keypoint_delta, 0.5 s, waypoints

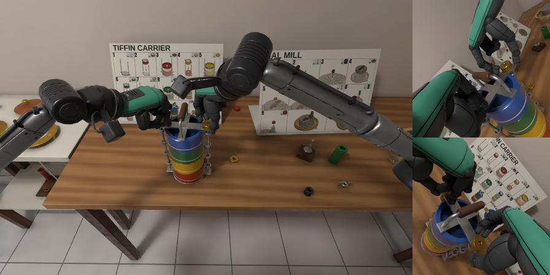R 4 324 365, 0 100 0, -42 0 91, 36, tips 15 22 124, 24 72 125, 7 72 126, -10 40 66, -22 39 59. L -100 329 370, 26 93 26, -66 36 -66, 0, tips 21 -44 80, 17 -51 125, 7 -43 75, -10 -40 66, -22 -39 59. Base. Head 0 42. Camera 541, 0 72 70, 100 0 0

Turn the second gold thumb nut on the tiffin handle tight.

R500501502492501515508501485t500508500i500490500m500491500r500500499l500500499 L501510502496501497496502497t500500500i500501499m500500500r500500500l500500500 B500500500
